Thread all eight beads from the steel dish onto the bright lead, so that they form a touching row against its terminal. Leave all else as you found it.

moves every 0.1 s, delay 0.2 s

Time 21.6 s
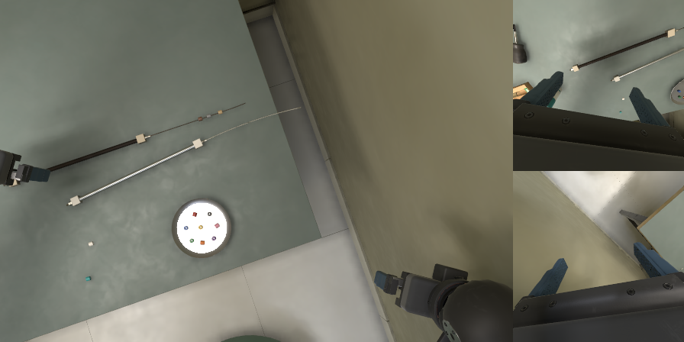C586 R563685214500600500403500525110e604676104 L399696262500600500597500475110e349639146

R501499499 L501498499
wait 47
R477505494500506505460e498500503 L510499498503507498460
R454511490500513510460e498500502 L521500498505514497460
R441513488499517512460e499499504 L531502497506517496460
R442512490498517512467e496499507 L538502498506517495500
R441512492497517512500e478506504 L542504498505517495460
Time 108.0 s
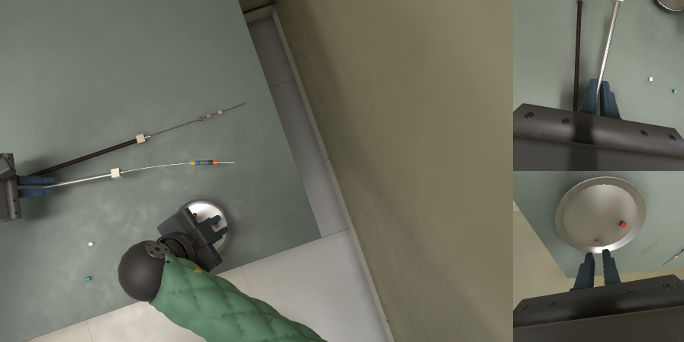C586 R484725237542587528445500583015e567657155 L406719255548587508517500401007e342636135

R482498509500475500500e501488514
R481498509500474500500e501487515
R482498508500475501500e502488514
R485498507500475501500e504489512
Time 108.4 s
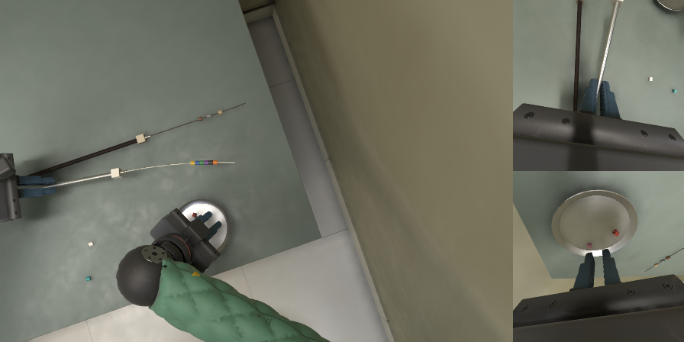C586 R479725240535587536428500569015e569655158 L406719255548587508517500402007e342636135

R489498504500475501500e508489510
R493498503500476500500e510490509
R496499501500485500500e505494506
Re498497504
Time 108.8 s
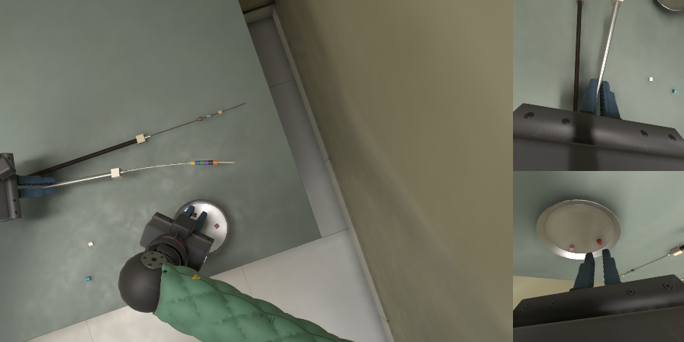C586 R473725243520587546408500539015e573650163 L406719255548587508517500401007e341636135

hold
hold
hold
hold
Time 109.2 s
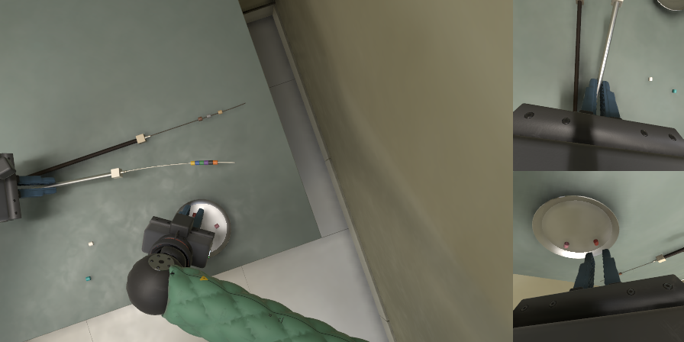C586 R471725244513587548403500526015e576648164 L406719255548587508517500402007e341636135

hold
R501504499
R501509499
R501510498
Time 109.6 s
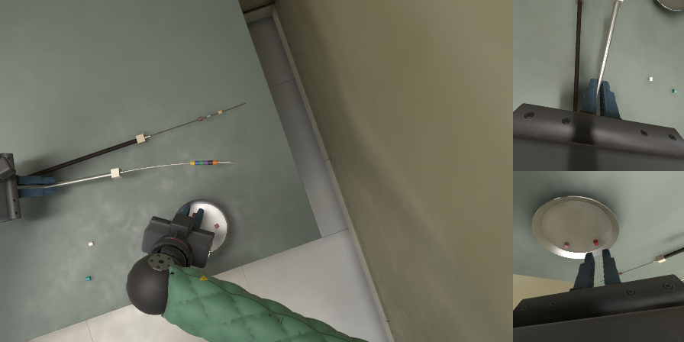C586 R471725244513587548404500526015e576649164 L406719255548587508517500402007e341636135

R500507499
R500504499
R501502499501500501492
hold
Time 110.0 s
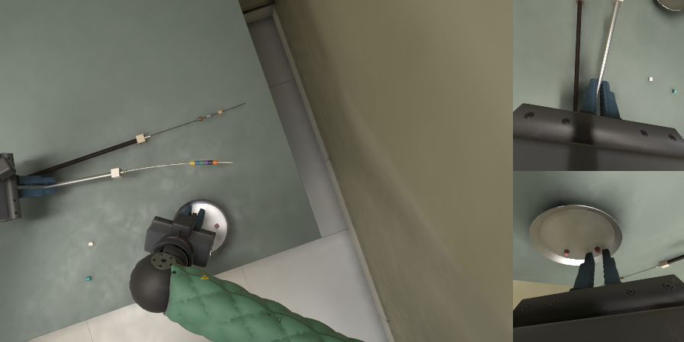C586 R471729244513587548404500526015e574650163 L406719255548587508517500402007e341636135

hold
R500498499
R501496499
R504486498500505500500
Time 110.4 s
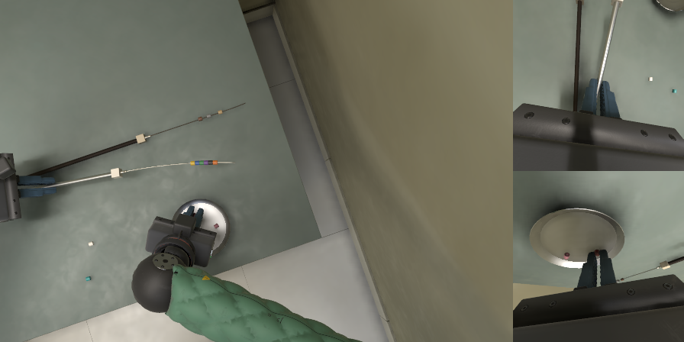C586 R472730244513586549404499527007e575650162 L406719255548587508517500402007e341636135

R510475498500512500500e496497504
R523471497500521499500e500498501
R536472497500527499500e504501498
R543475495500529499500e506505494
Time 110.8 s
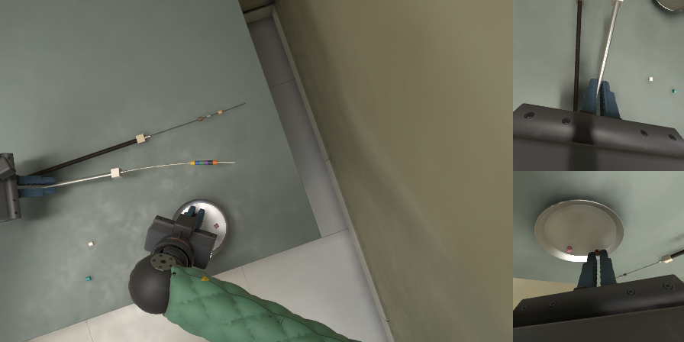C586 R473725243516587547406499534007e575650162 L406719255548587508517500402007e341636135

R544476497500530499500e505504494
R541479506501530499500e497501499
R537481518501530499500e488498505
R528486530500531499500e473494512
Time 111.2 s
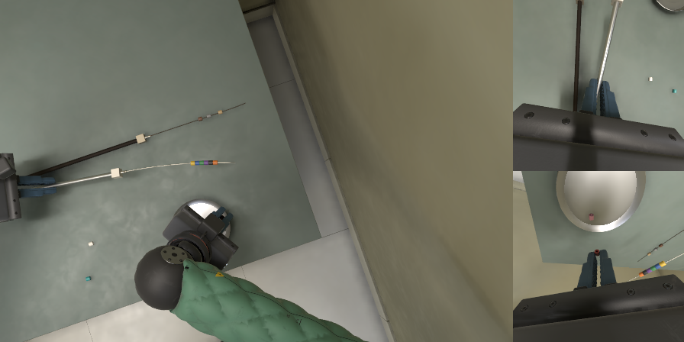C586 R489715242534587537426500567007e580651160 L406719255548587508517500402007e341636135

R517491537500530499500e459489518
R509494537500529499500e451485520
R505495532501530499500e448483520
R500496522501530499500e447483518
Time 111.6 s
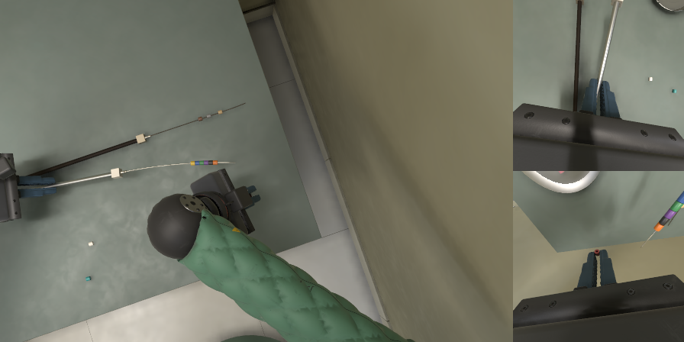C586 R501709255548586517465500594007e569648165 L406719255548587508517500402007e342636135

R497497513501527499500e450483515
R494497506501517499500
R493498501501507500500
R494498499
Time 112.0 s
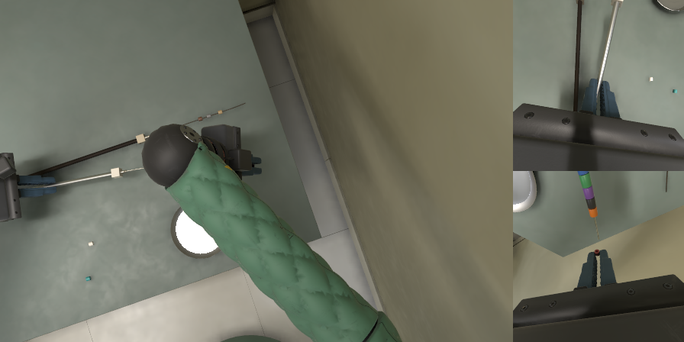C586 R501709264552585497505501600007e553643170 L406719256548587508517500401007e341635135

R496498499
hold
hold
hold
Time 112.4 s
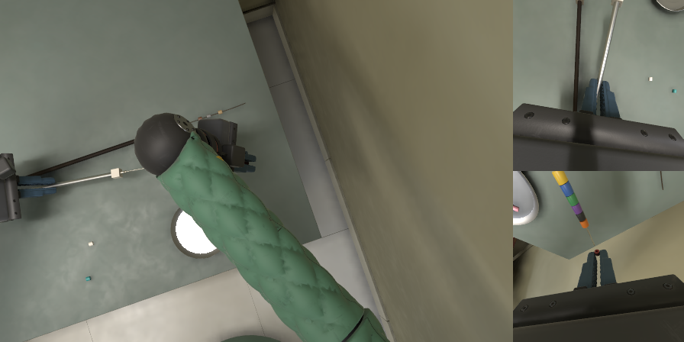C586 R498709265552585496508500600007e551643170 L406719255548587508517500402007e341635135

hold
hold
hold
hold
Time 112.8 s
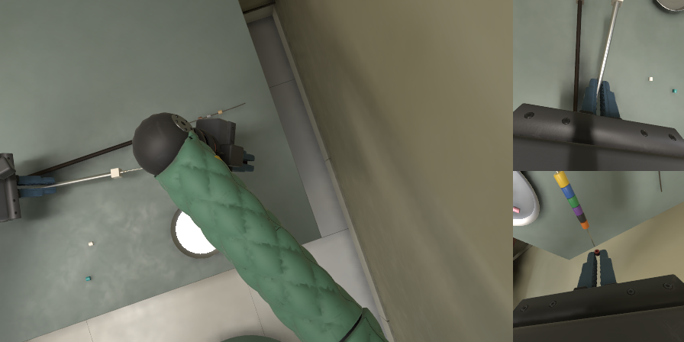C586 R498709265552585496507500600007e551643170 L406719255548587508517500402007e341635135

hold
hold
hold
hold
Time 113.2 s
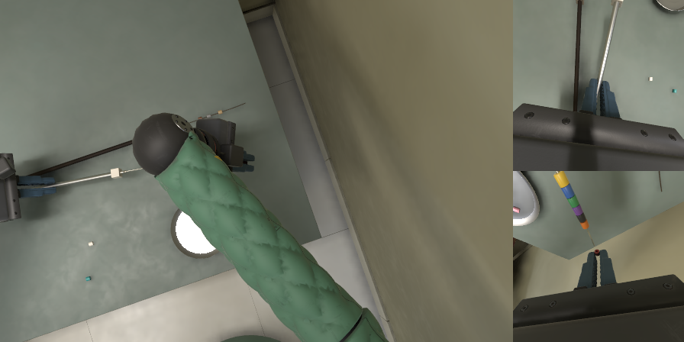C586 R498709265552585496507500600007e551643170 L406719255548587508517500402007e341635135

hold
hold
hold
hold
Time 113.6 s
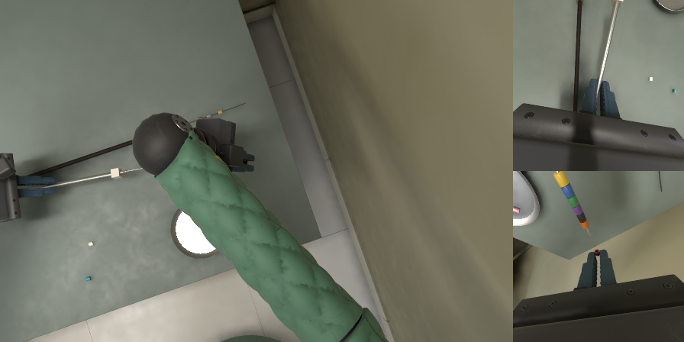C586 R498709265552585496507500600007e551643170 L406719255548587508517500402007e341635135

hold
hold
R499498499
R497497499
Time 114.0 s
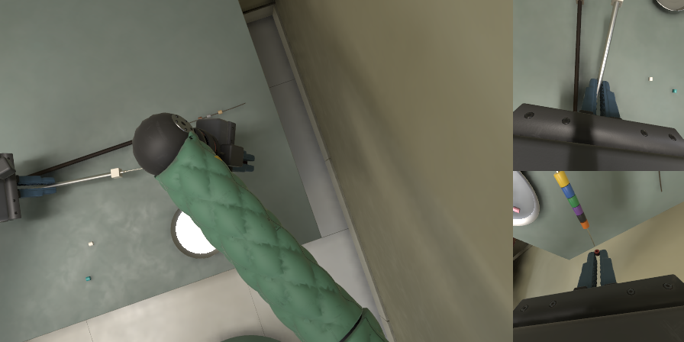C586 R498709265552585496507500600007e551643170 L406719255548587508517500402007e341635135

R495497499
R496498499
R496498499
R497498499
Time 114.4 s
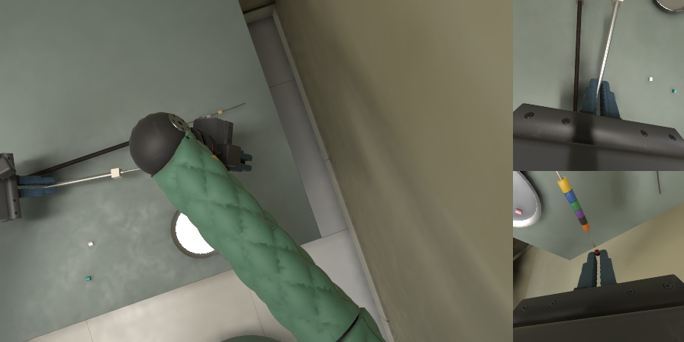C586 R496708265552585496507500600007e549642170 L406719255548587508517500402007e341635135

R497498499
R498499499
R497498498
R497498498
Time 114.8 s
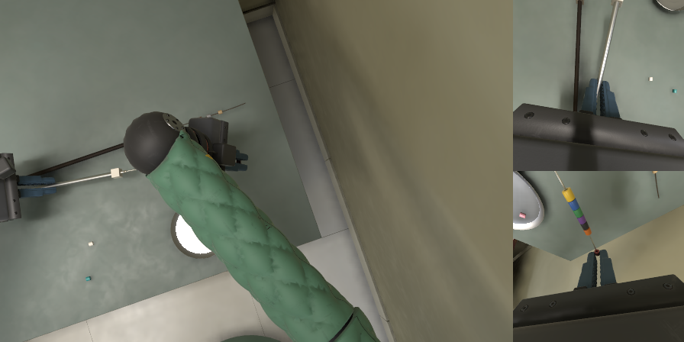C586 R495708265552585496507500600007e548642170 L406719255548587508517500402007e341635135

R496498499
R496498499
R495498499
R496499499
